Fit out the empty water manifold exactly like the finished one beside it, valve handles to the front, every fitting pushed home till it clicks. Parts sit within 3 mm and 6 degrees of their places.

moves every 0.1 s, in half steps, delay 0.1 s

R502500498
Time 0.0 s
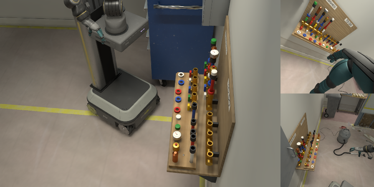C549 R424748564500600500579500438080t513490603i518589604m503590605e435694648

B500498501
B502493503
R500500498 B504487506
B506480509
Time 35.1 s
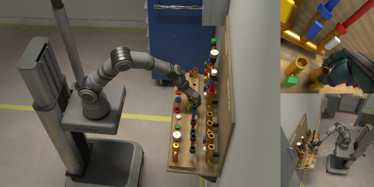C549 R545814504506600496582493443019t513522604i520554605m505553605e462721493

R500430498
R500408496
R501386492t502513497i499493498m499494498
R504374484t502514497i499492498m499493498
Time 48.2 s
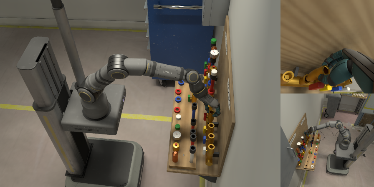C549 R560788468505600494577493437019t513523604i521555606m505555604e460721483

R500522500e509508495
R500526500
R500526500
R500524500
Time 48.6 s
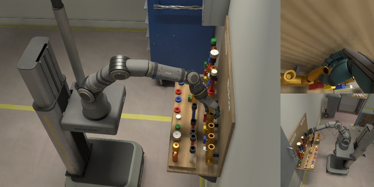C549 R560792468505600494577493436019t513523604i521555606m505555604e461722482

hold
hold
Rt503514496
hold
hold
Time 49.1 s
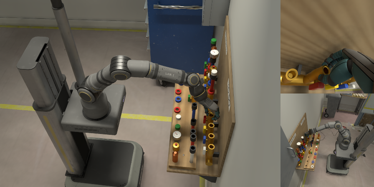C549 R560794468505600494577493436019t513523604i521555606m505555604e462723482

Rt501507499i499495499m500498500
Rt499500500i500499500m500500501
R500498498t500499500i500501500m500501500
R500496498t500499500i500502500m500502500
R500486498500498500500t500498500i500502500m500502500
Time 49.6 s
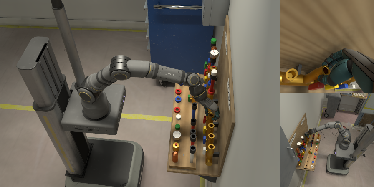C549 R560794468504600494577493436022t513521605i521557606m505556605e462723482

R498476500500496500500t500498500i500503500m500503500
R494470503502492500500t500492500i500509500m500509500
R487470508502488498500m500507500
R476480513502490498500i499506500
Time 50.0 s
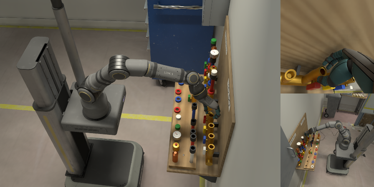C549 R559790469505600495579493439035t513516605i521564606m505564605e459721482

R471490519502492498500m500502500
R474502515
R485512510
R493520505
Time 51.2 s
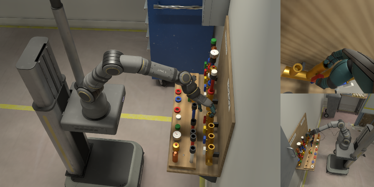C549 R554791472510599494581489442040t513513605i520567605m505566604e455717484

R498534500
R500526500m500500503
R500516500
R500506498i499498501
R500494500
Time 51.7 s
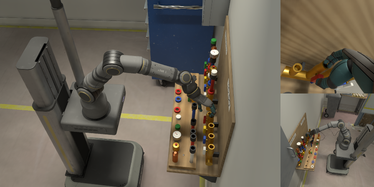C549 R554791472509599494581490442040t513513605i520566605m505565605e455717484

R500480504m501501502
R497466512i501500500
R489466541i500501500m500500499
R481478572
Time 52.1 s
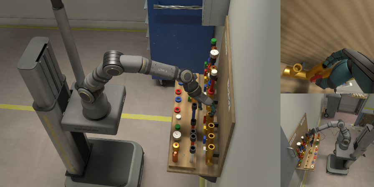C549 R554787473506600496581493442040t513513605i520565606m506566607e454716484

R473500599e488486529
R470516613
R469530617
R473540620
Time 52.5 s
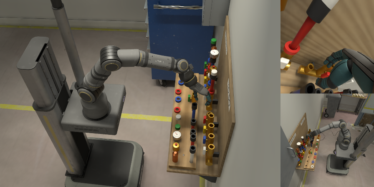C549 R549787490506600496581493442040t513513605i520566606m506566606e452714490

R479550616
R486560609
R497574592
R507584571
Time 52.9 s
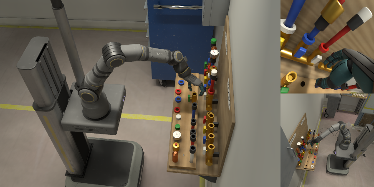C549 R546796511506600496581493442040t513513605i520566606m506566606e458717496

R509578543
R507562521
R503538506500498500500
hold
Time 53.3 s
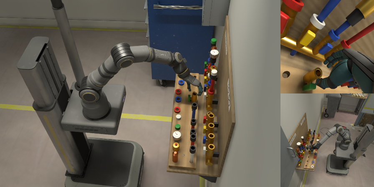C549 R547809518506600496581493442040t513513605i520566606m506566606e464723500

hold
hold
hold
R500508500t500505500i500494500m500494500e507506495
R500518500
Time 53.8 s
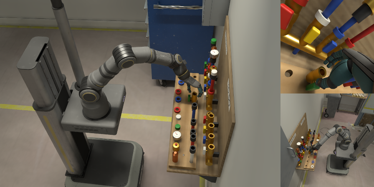C549 R547811519506600496582493443040t513513605i520566606m506566606e465723500

R500520498t500505500i500494500m500494500
R500514498t500505500i500494500m500494500
Rt500504500i500494500m500494500
Rt500504500i500493500m500494500
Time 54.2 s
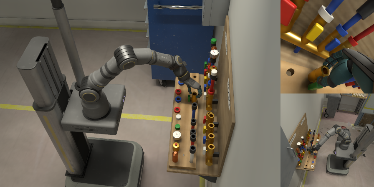C549 R547814519506600496582493443026t513519605i520558606m505558606e466725499

Rt500505500i500493500m500494500
Rt500500499i500499500
Rt501506498i500497498m500497498
Rt501512497i499494498m500496497
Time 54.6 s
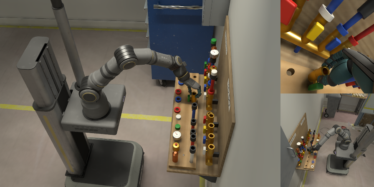C549 R547814519506600496582493443021t512520605i520554606m506553606e466725499

Rt502516496i499493498m499495497
R500496498i499493498
R500482498i499492498m500494498
R500464498m500494498
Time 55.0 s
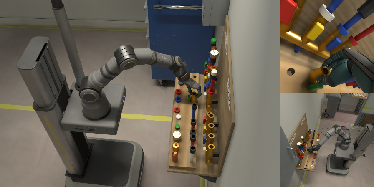C549 R547814519506600496582493443019t513522604i520554606m505553605e466724499

R498440498
R499422496
R496404487
R495394475
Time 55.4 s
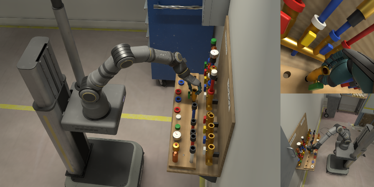C549 R547803518506600496582493443019t513522604i520554606m505553605e461720498

R502394454
R512404433
R527424415
R538444402500502500500
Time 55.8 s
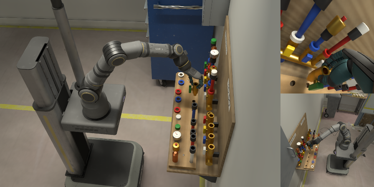C549 R548786510506600496582493443019t513522604i520554606m505553605e454715495

R547466395
R554484392e525522459
R551506400
R545522411
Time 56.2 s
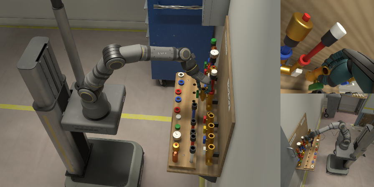C549 R556780492505600496581493442019t513522604i520554606m505553605e457718488

R530534439
R516538466
R506528487
Ri498491497m500495498
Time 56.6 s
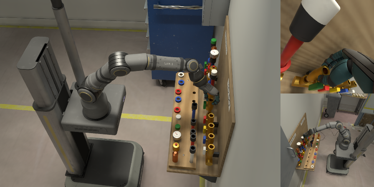C549 R561786482505600496581493442019t513522604i520554606m505553605e461721485

hold
hold
hold
R502500498502506502500
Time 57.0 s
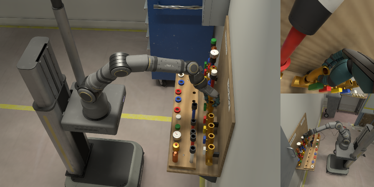C549 R561787482506600496581493442019t513522604i520554606m505553605e461721485

R502502498504512502500
R502510498
R502516498
R500522498500502502500
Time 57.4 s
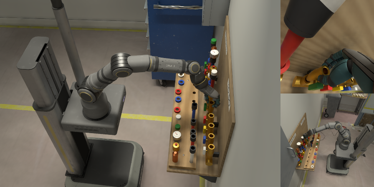C549 R562789481504600497578495438019t513522604i520554606m505553605e463723486

R500526498
R500526500
R500524500
hold
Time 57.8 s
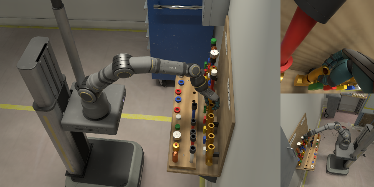C549 R562793481503600497578495437019t513522604i520554606m505553605e464724486

R498506500
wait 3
Rt501507499i500495499m500498499
R500498498t500499500i500499500m500499500
Ri500501500m500501500
R500494498t500499500i499502500m500502500
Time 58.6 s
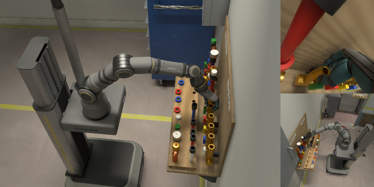C549 R562794481504600497578495437021t513520604i520554606m505553605e464724486

R500486500500498500500t500499500i499503500m500503500
R500476500498496498500t500498500i500503500m500503500
R493470505498494498500t500492500i500509500m500510500
R485470508498492498500t500493500i501509500m500510500
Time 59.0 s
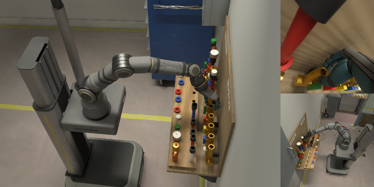C549 R562791482504600496579494439028t513517604i519559606m505558605e463723486

R476480515500492498500t500495500i500507499
R469490518500494498500
R474502517
R482512512
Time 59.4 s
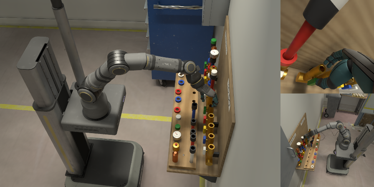C549 R557788485506600496581493442040t512513604i520566605m505566605e458719487

R491522507
R496528501
R498532500
R498538500i501500500
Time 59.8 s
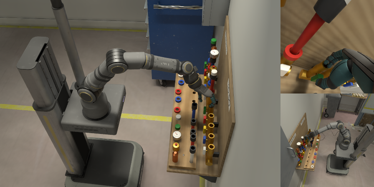C549 R556791486507600496581492442040t512512604i520566605m505566604e458718488

R498540500i501500501
hold
Rm500500502
hold
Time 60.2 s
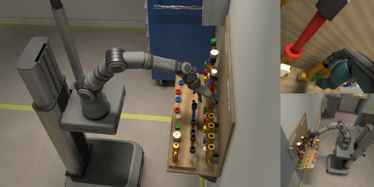C549 R556791486510599495581489442041t512512604i520567605m506566604e458718488

Ri501498501
R500534500t500498500i501502501m500503502
R500526500
R500516500i501503501m500504503
R502506498
R502496498i501503501m499504503
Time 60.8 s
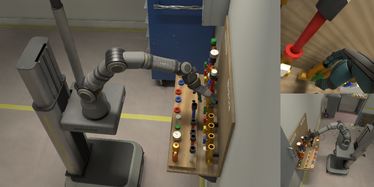C549 R556791486509600495581490442043t512511604i520567605m506567605e458718488

R498482500m500505502
R487470506i499500500
R459472521i499499499m500502499e463474503
R431486538502500502500m500498498
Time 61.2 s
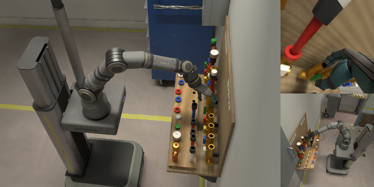C549 R555788486506600496581493442047t512511604i520569606m505571607e455716488

R407506547
R399524554503502504500
R401548552
R409568549503502504500
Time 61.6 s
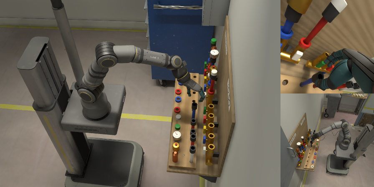C549 R539789495505600497581494442045t512510604i520569605m505569605e444710493

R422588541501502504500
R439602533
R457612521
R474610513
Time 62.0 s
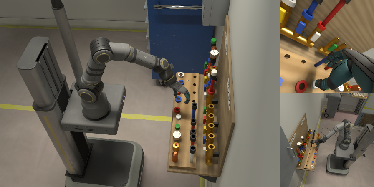C549 R526805502503600498581496441045t512510604i520569605m505569605e445710495

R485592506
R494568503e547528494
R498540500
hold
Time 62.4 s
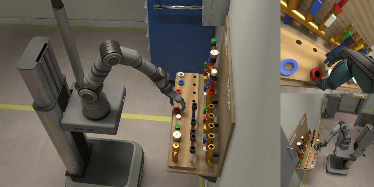C549 R523820503503600498581496441045t512510604i520569605m505569605e454715494

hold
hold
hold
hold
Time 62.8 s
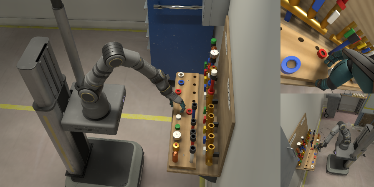C549 R523821503503600498581496441045t512510604i520569605m505569605e454715494

hold
R504478499
R510456497
R521422495
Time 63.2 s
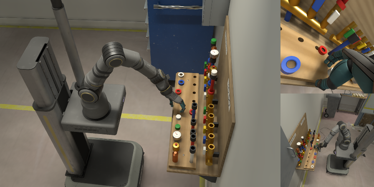C549 R524820503503600498581496441045t512510604i520569605m505569605e452714494

R533402490
R544386489
R550386488
R554400487
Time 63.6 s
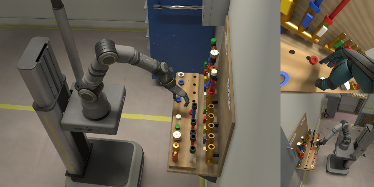C549 R530802502503600498581496441045t512510604i520569605m505569605e445710494

R554426487
R550474486
R544524489
R533574490
